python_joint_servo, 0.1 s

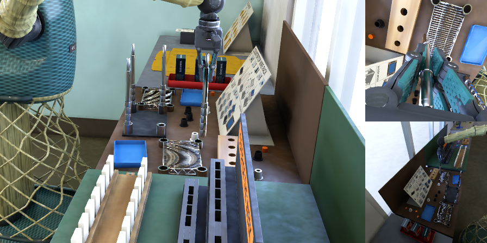R joints 135 42 39 88 -57 -76 -73, 809 -362 294, 1 0 -100, -98 -19 -1, 12. Torso joints 604. Base. Camera 1044 -1877 753, -18 91 -38, 98 21 5
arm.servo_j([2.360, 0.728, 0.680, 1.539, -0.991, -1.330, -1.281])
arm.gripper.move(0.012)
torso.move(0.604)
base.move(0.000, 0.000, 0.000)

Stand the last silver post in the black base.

arm.servo_j([2.421, 0.739, 0.665, 1.670, -0.985, -1.306, -1.193])
arm.gripper.move(0.000)
